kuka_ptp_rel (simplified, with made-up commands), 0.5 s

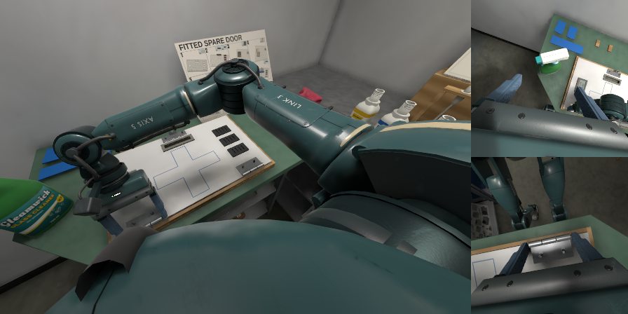R joints 90 -1 -100 85 -64 84 80, 316 84 31, -42 -1 -91, -2 100 0, 84. L joints 140 68 -99 120 -80 99 -122, 396 302 310, 46 7 -88, 14 -99 -1, 105. Torso joints 307. Base. Head -31 49. Camera 95 -40 419, 56 -34 -76, -52 -86 0

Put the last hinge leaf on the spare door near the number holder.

R: PTP_REL {A1 2.22, A2 1.13, A3 1.51, A4 1.76, A5 1.26, A6 1.67, A7 0.45}
R: GRIP(89.6)
L: PTP_REL {A1 0.08, A2 -0.04, A3 0.04, A4 0.09, A5 0.06, A6 0.06, A7 0.12}
